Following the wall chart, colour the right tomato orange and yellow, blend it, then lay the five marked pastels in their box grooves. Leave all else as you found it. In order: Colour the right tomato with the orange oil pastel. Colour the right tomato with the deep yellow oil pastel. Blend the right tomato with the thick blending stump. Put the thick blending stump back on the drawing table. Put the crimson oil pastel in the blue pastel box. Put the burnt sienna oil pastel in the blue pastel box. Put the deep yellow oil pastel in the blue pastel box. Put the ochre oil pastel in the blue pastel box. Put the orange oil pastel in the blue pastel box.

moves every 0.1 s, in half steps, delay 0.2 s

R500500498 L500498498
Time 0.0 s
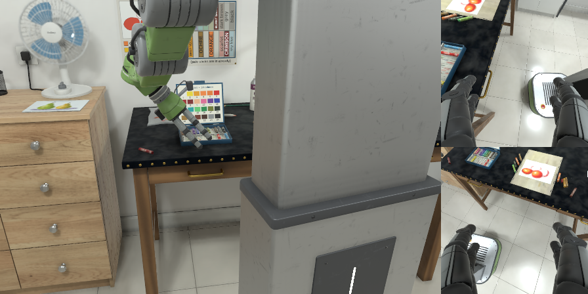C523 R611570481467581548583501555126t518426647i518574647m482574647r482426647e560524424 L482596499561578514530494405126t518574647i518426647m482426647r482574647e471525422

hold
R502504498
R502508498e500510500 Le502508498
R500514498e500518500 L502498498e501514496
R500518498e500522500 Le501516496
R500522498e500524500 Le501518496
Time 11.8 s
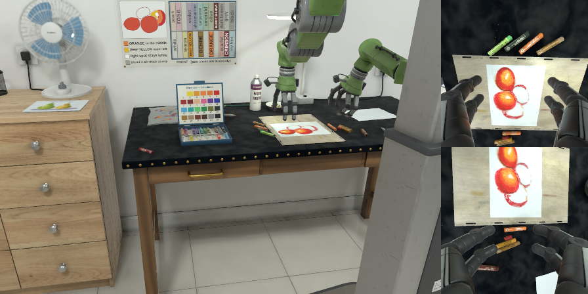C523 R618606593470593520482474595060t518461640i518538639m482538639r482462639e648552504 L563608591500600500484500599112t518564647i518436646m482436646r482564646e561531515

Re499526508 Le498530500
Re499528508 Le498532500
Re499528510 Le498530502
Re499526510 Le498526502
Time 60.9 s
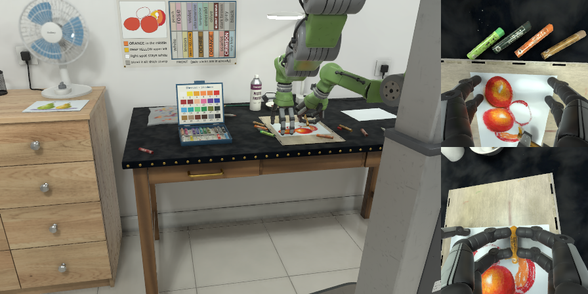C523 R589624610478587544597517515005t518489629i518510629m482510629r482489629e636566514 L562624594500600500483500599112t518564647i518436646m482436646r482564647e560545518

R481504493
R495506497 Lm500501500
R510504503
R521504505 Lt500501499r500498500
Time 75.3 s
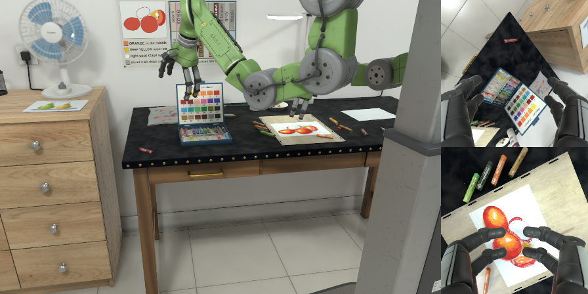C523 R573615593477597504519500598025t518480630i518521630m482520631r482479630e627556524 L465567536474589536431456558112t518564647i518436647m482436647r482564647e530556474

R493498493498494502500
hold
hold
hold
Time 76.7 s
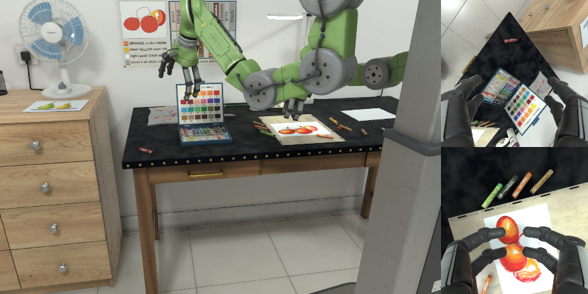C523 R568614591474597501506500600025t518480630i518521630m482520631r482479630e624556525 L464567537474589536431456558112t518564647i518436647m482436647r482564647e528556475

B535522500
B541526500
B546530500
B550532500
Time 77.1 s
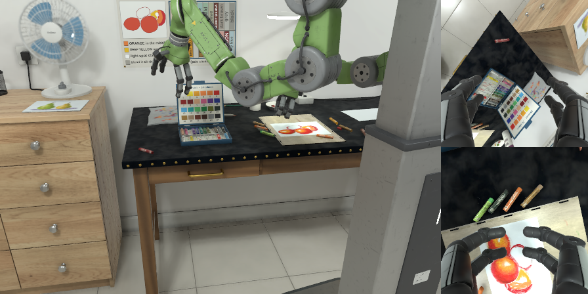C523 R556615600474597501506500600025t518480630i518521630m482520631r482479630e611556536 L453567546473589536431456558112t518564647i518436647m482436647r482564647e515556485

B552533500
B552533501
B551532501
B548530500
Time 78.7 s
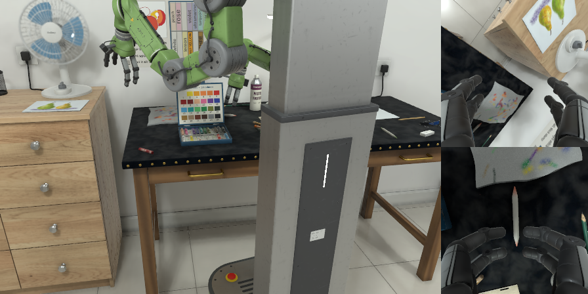C523 R509614636474597501506500600025t518480630i518521630m482520631r482479630e566556571 L406567582474589536431456558112t518564647i518436647m482436647r482564647e470556520

hold
hold
hold
R496514501500500488500
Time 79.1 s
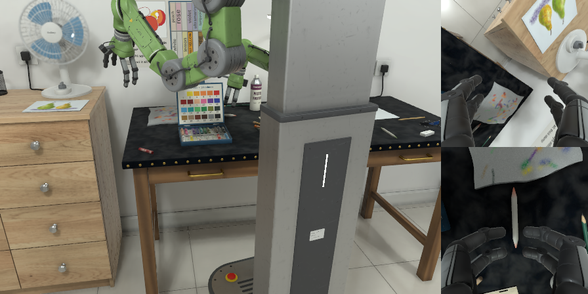C523 R509615637474597501506500600025t518480630i518521630m482520631r482479630e566556571 L405567583474589536431456558112t518564647i518436647m482436647r482564647e471556520

R490530501499498476500
R486534504500498472500
R488536502500498474500
R494536499501500482500
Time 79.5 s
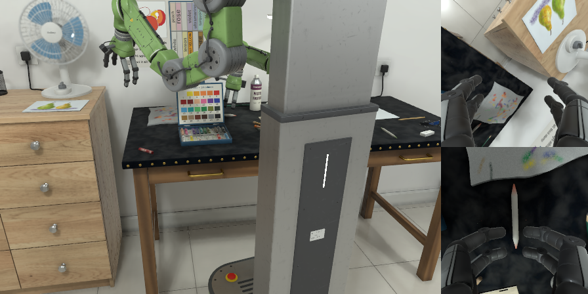C523 R508619637486599500505501600025t518480630i518521630m482520631r482479630e560553575 L405567582474589536431456558112t518564647i518436647m482436647r482564647e470556520

R500532498501500490500
R504526497501500494500
R504518497501500496500
R502510498
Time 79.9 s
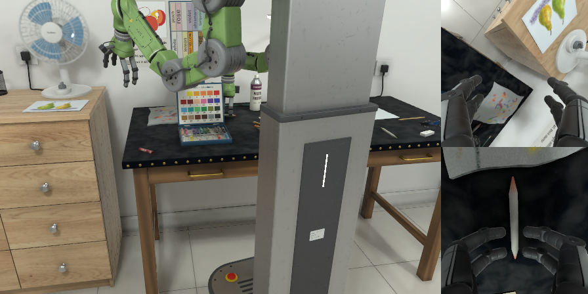C523 R506627637498600500505501600025t518480630i518521630m482520631r482479630e554550578 L405567582474589536431456558112t518564647i518436647m482436647r482564647e471556520

hold
hold
hold
Rt500504500i500495500m500495500r500505500
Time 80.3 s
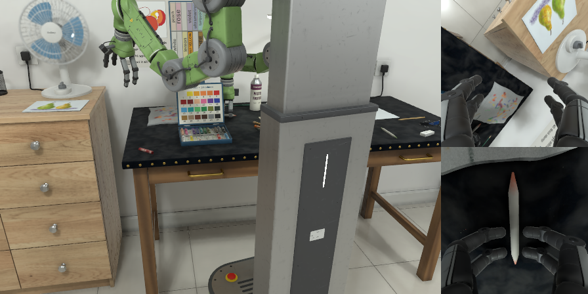C523 R507629637500600500505500600025t518480630i518521630m482520630r482480630e554550578 L405567582474589536431456558112t518564647i518436647m482436647r482564647e471556520

hold
Rt500504500
Rt500503500i500495500m500495500r500505500
Ri500496500m500495500r500505500
Rt500503500i500496500
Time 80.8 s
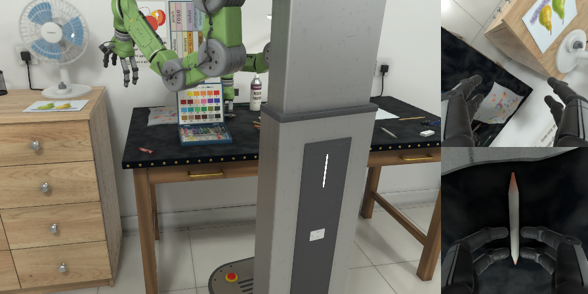C523 R506629637500600500505500600016t518484630i518516630m482515630r482484630e554550578 L405567582474589536431456558112t518564647i518436647m482436647r482564647e471556520

Rt500503500i500496500m500501500r500499500
Rt500504500i500498500m500501500r500499500
Rt500500499i500498498m500497498r500503498
Rt500502498i500495497m500492497r500507497
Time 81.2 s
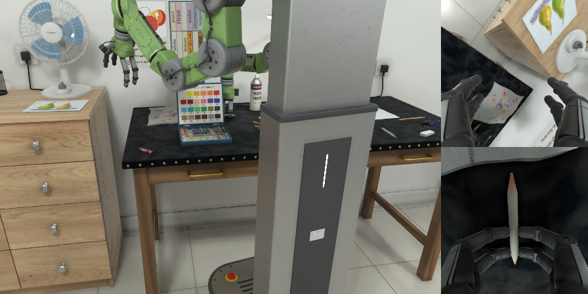C523 R506629637500600500505500600010t518487631i518513631m482513631r482486631e554550578 L405567582474589536431456558112t518564647i518436647m482436647r482564647e471556520

Ri500494497r500507497
hold
hold
R504466499501502506500t500505497i500492495m500491495r500510495
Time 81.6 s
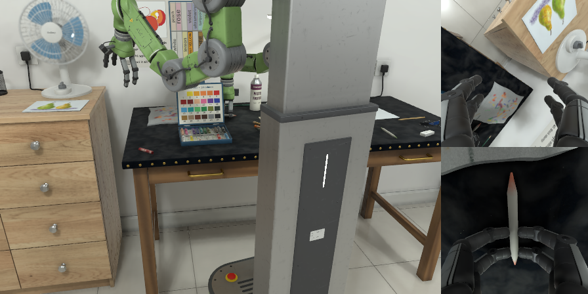C523 R507629637500600500505500600009t518487630i518512630m482512630r482487630e554550578 L405567583474589536431456558112t518564647i518436647m482436647r482564647e471556520

R506434499500506514500t500508495i500487492m500486492r500514492
R512436500501520520500r500515492
R518454499499536520500
R518470501499544520500i500488493
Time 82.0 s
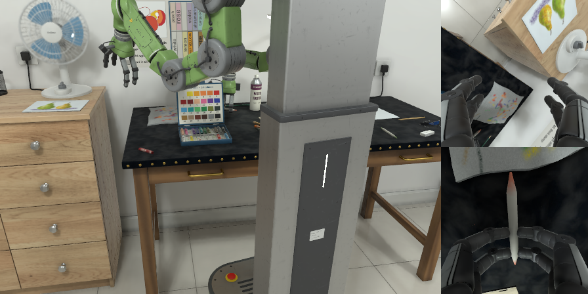C523 R507619638491600502512500599007t518487629i518511629m482511630r482488630e559551575 L405567583474589536431456558112t518564647i518436647m482436647r482564647e471556520

R517480504501546520500
R518486501503546520500
R518486501504546518500
R518486499506546517500
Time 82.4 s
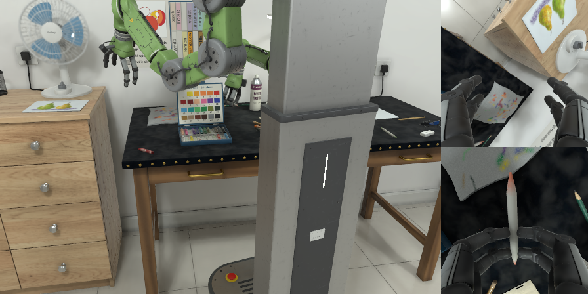C523 R510614638478597508544503590007t518487629i518511629m482511630r482488629e567555569 L405567583474590536431456558112t518564647i518436647m482436647r482564647e470556520

R516488500508544515500
R512492500505526509500
R504496499501508504500
hold
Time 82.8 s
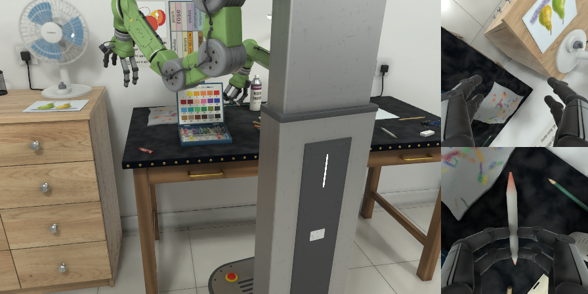C523 R513612639472594520567505574007t518487629i518511629m482511630r482488629e572559561 L405567582474589536431456558112t518564647i518436647m482436647r482564647e470556520

hold
hold
B495497500
B486491500
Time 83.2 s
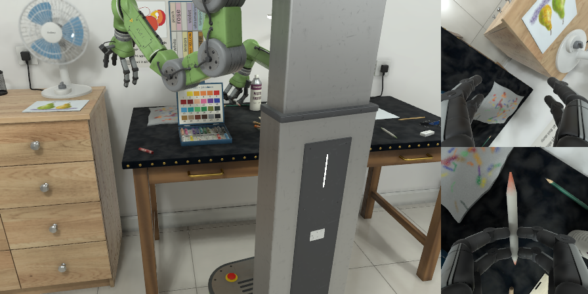C523 R513612639471594519568506573007t518487629i518511629m482511630r482488629e572559562 L405567583474589536431456558112t518564647i518436647m482436647r482564647e470556520

B477484501
B468478501
B460473501
B454469502
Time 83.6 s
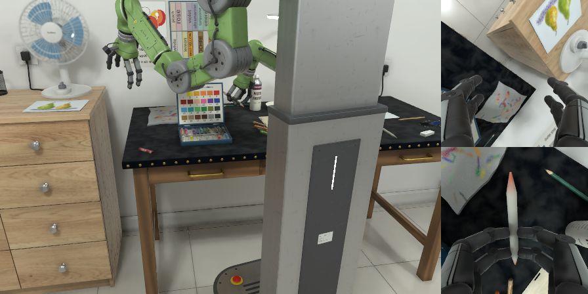C523 R521612633472594519568505574007t518487629i518511629m482511630r482488629e581559555 L413568576474590536431457558112t518564647i518436647m482436647r482564647e480556513

B450466502
B446464502
B446464502
B447464502
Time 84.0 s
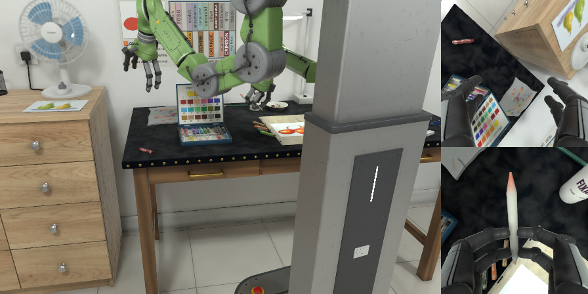C523 R542612617471594519567506574007t518487629i518511629m482511630r482488629e602559540 L435567559473589536431456557112t518564647i518436647m482436647r482564647e500556497

B449466501
B453469501
B460473501
B467478501
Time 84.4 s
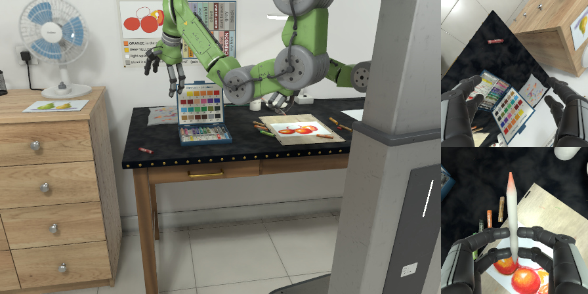C523 R563612601471594519567506574007t518487629i518511629m482511630r482488629e623559524 L456567543473589536430456557112t518564647i518436647m482436647r482564647e521556482

B476484501
B485490501
hold
hold
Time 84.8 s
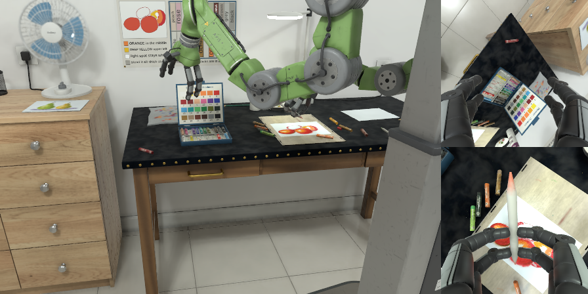C523 R574611593471594519567506574007t518487629i518511629m482511630r482488629e633559517 L467567534473589536430456557112t518564647i518436647m482436647r482564647e532556473

R498502502500502500500 L501504504 B500500500
R510502511500512502500 L529514516498506498500
R525502517501522506500 L561520530494512497500
R531502520501526508500 L581526543491516495500
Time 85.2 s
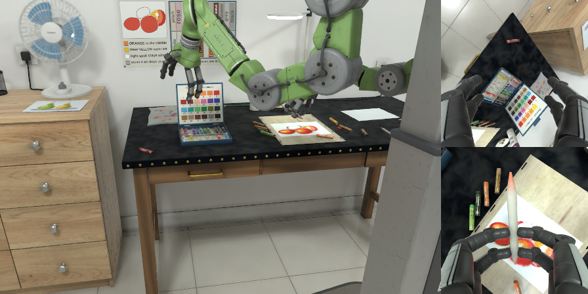C523 R574613594471594520569506572007t518487629i518511629m482511630r482488629e634559516 L469569537474590535431457558112t518564647i518436647m482436647r482564647e534557473

R528506524501526508500 L588534552491518493500
R524508527503526506500i500488494m500486491 L588540554489518491500
R524508525503526506500 L586540554489518491500
R523506523503526506500 L586538554491520493500
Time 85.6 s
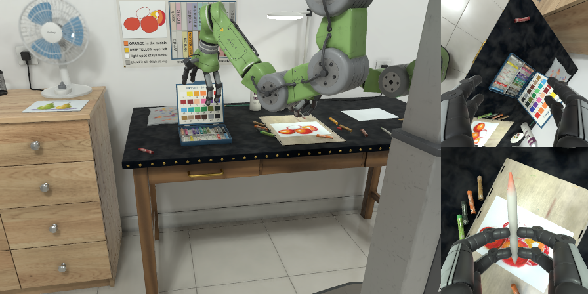C523 R580614599471592526582510557007t518487629i518511629m482511630r482488629e636560516 L487576547482593531437465570112t518564647i518436647m482436647r482564647e540558476

R523506523503526508500 L588538554491520493500
R525506523503526508500 L588538552489520495500
R525506523503528506500 L590538554489520495500
R524506525505528505500 L588536554489518495500
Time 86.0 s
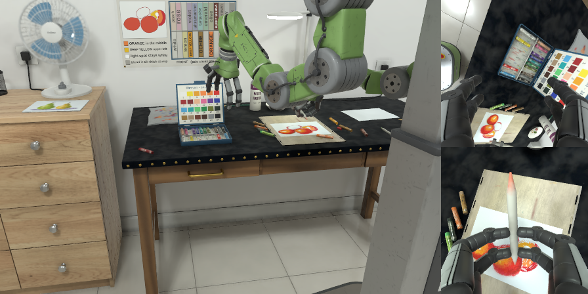C523 R585615605472590533591513540007t518487629i518511629m482511629r482488629e638561516 L506585559490596525447474581112t518564647i518436647m482436647r482564647e545558482

R524506525505526505500 L588538554489518495500
R523506523505526505500 L588538554489520495500
R521504521505524505500 L588538554489520495500
R514502512505516503500 L588538552490520497500
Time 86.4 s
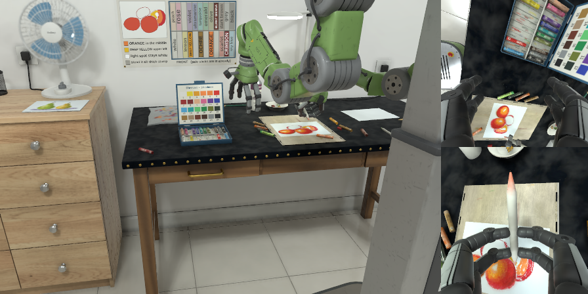C523 R590617611476588541596516521007t518487629i518511629m482511629r482488629e639562516 L526594571496599517459483589112t518564647i518436647m482436647r482564647e549557490

R506500503502506500500 L588538552490520497500
L588536554490518497500
L586536554490518499500
L582538551492518499500
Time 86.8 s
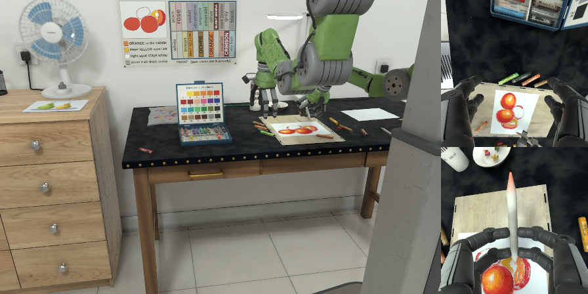C523 R592617613478587544597517515007t518487629i518511629m482511629r482488629e639562516 L545603583500600507472493596112t518564647i518436647m482436647r482564647e555553502

L575542546492518499500
L553548533496512501500
L529554518500506500500
L511550505
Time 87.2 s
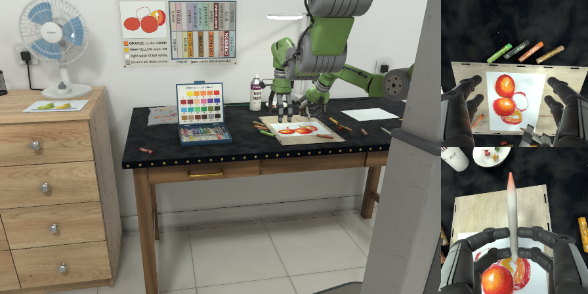C523 R592618613478587544597517515007t518487629i518511629m482511629r482488629e639562515 L561613592500600500484500599112t518564647i518436647m482436647r482564647e561546515

L500538500
L495526497502500500500
L497518496
R500498498 L498510498
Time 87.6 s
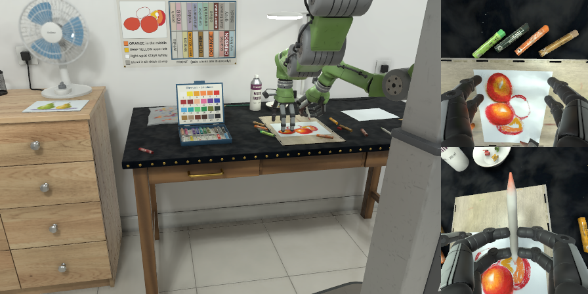C523 R592617613478587544597517515007t518487629i518511629m482511629r482488629e639562515 L563622593500600499485501599112t518564647i518436647m482436647r482564647e562546517

L500506498
L500504498
L499504496
L499506496
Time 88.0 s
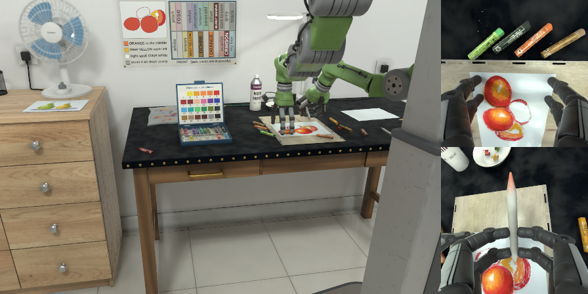C523 R592617613478587544597517515007t518487629i518511629m482511629r482488629e639562515 L563624594500600500485500599112t518564647i518436647m482436647r482564647e562545518

L499508496
L499512496
L499514494t500500499i500501499
Lt500501499m500501500
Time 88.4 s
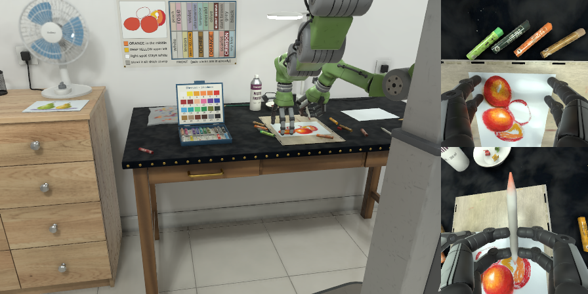C523 R592617613478587544597517515007t518487629i518511629m482511629r482488629e639562516 L563624594500600500485500599112t518563647i518435647m482435646r482563647e562545518

L499514494i500502500
L499514494
Lm500502501
Rt500507497m500486492r500515491 Li500503501m500503501
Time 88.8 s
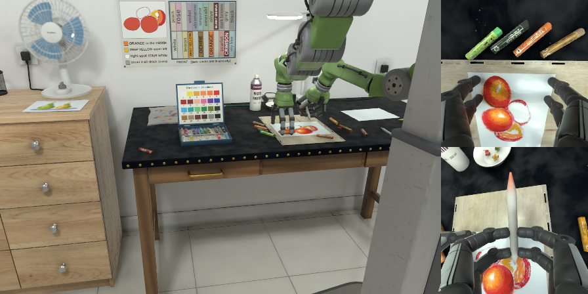C523 R592617613478587544597517515007t518487629i518511629m482511629r482488629e639562516 L563624594501600501485499599114t518564646i518434646m482434646r482563647e562545518

Lr500502499
R498500500
Li500504502m500504502
Lm500504501r500502500
Lr500503500
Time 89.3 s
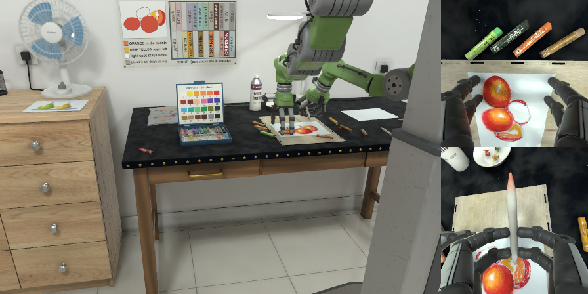C523 R592617613478587544597517515007t518487630i518511629m482511629r482488629e639562516 L563624594501600500485500599114t518564646i518435646m482435646r482563646e562545519

Lm500504501
Lt500499501i500505501m500504501
R500508498 Lm500504501
R502526498 Lr500502500
R504536497
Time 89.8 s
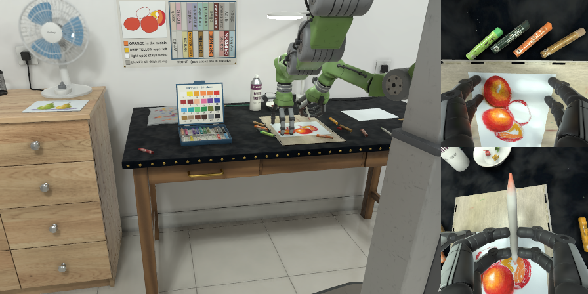C523 R592617613478587544597517515007t518487630i518511629m482511629r482488629e639563516 L563624594500600500485500599113t518565646i518435646m482435646r482564646e562544519

R502530498 Li500505502
R500516498 Lm500505502r500502501
hold
R500502500 Lt500498500
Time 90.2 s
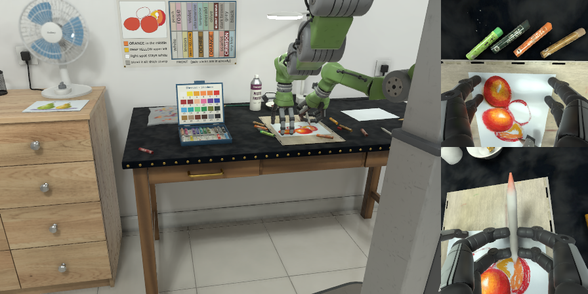C523 R592624612478587544597517515007t518487630i518511629m482511629r482488629e639564515 L563624594500600500485500599113t518565647i518435646m482435646r482564646e562545519

Lm500505501r500503500
Lt500499500
Lt500501500
Li500505501r500503499
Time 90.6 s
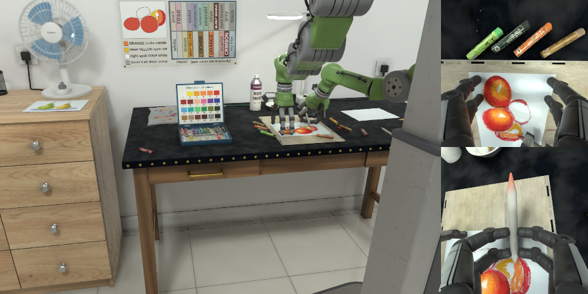C523 R592624612478587544597517515007t518487630i518511630m482511629r482488629e639564516 L563624594501600500485500599111t518563647i518436647m482436647r482564647e562545519

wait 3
R494502497
R487502496 Lr500502499
R481500497
R477500497
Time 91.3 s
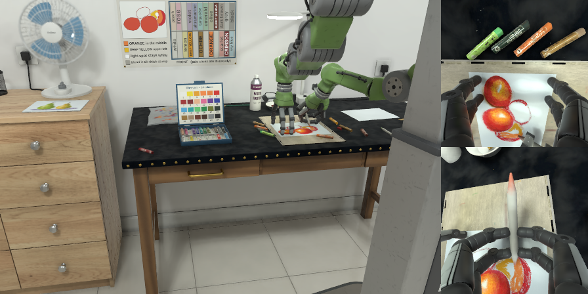C523 R591624612478587544597517515007t518487630i518511630m482511629r482488629e639564516 L563624594500600500485500599112t518564647i518436647m482436647r482564647e562544519

R475500491
R475502481 Lt500501500
R477502477 Li500505501
R483500476
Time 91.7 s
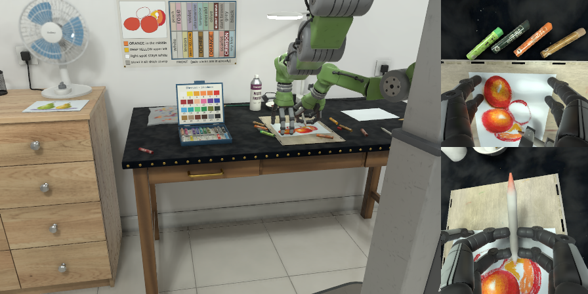C523 R586624611478587544597517515007t518487630i518511630m482511629r482488629e637563515 L563624594500600500485500599112t518564647i518436647m482436647r482564646e562544519

R504500485 Lm500504501
R525502492 Lm500504500
R529502492 Lr500501500
R524500486 Lr500499501
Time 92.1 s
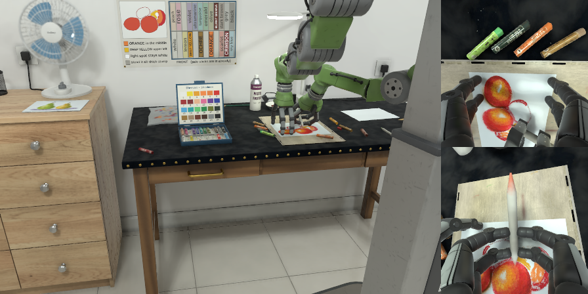C523 R585624607478587544597517515007t518487630i518511630m482511629r482488629e638564512 L563624594500600500485500599112t518564647i518436647m482436647r482565646e562544519

R518500485
R515500490t500508495i500488492r500514492 Lm500504501
R504502499 Lr500498500
R491502509 Lt500501499m500503501
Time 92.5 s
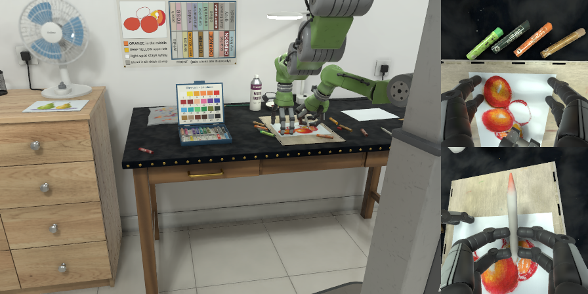C523 R590624604478587544597517515007t518487630i518511630m482511629r482488629e641566509 L563624594500600500485500599112t518564647i518436646m482437646r482566646e562544519

R484502512 Li500504501r500497500
R480500513
R473500510 Lr500497501
R473502506 Li500505501
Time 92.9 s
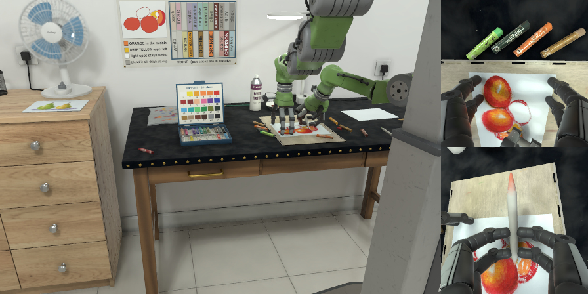C523 R589624606478587544597517515007t518488629i518511629m482511629r482488629e639565512 L563624594500600500485500599112t518564646i518436646m482436646r482565646e562544519

R488500512 Lt500501500
R507500519 Lm500503502r500496502
R519502520
R523500517 Lt501501501i500505502
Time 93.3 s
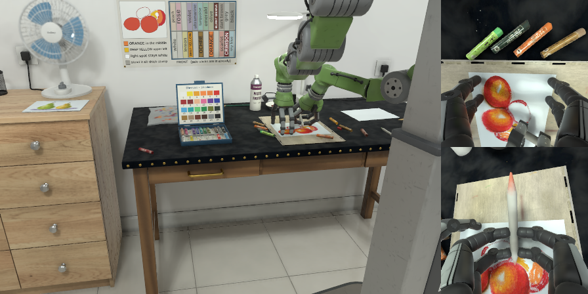C523 R585624609478587544597517515007t518488629i518511629m482511629r482488629e637563515 L563624594500600500485500599112t518564646i518436646m482436646r482565646e562544519

R524502511 Lr500496501
R523502505 Lt500499501
R518500501 Lm500503501
R514500502
